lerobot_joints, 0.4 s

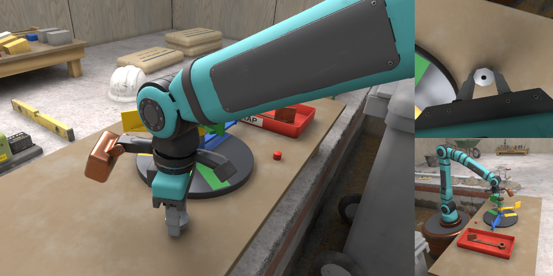R joints -3 3 117 0 60 -29, 633 25 216, 0 0 -100, -52 85 0, 40. Base. Camera 346 300 618, 55 -67 -50, -76 -65 3
{"j1.pos": -2.5, "j2.pos": 2.6, "j3.pos": 117.3, "j4.pos": -0.2, "j5.pos": 60.0, "j6.pos": -28.7, "grip.pos": 37, "forward.pos": 0.0, "left.pos": 0.0, "turn_left.pos": 0.0}

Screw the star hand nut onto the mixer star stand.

{"j1.pos": -1.0, "j2.pos": 1.3, "j3.pos": 111.7, "j4.pos": -0.2, "j5.pos": 67.1, "j6.pos": -41.2, "grip.pos": 27, "forward.pos": 0.0, "left.pos": -0.1, "turn_left.pos": 0.0}
